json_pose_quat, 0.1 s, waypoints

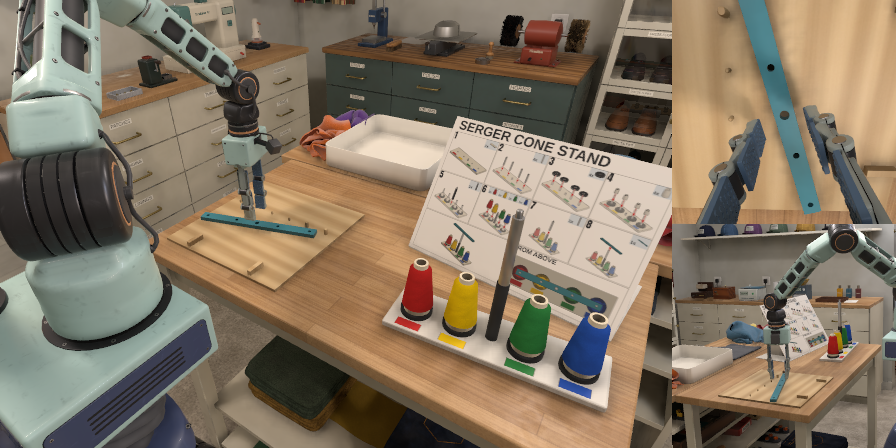R 483 218 66, 0 -1 -100, -95 -30 0, 44. Base. Camera -137 -479 597, 67 50 -54, 58 -81 -3
{"arm": {"position": [0.483, 0.218, 0.066], "rotation": [0.003, 0.807, -0.590, 0.000], "gripper": 0.044}, "base": [0.000, 0.000, 0.000]}

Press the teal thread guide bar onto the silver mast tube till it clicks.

{"arm": {"position": [0.483, 0.217, 0.066], "rotation": [0.000, 0.807, -0.590, 0.000]}, "base": [0.000, 0.001, -0.001]}
